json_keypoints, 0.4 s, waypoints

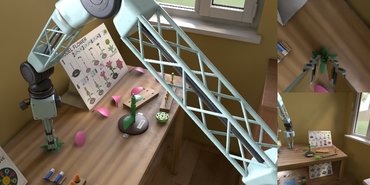R 861 -166 41, 0 0 -100, 61 -79 0, 22. Base. Camera 180 591 943, 31 -77 -57, -93 -38 1
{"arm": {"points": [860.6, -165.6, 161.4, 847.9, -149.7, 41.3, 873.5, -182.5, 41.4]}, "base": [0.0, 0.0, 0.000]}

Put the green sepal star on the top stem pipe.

{"arm": {"points": [821.6, -208.9, 231.3, 810.9, -197.2, 111.3, 832.1, -221.1, 111.3]}, "base": [-0.1, 0.0, 0.000]}
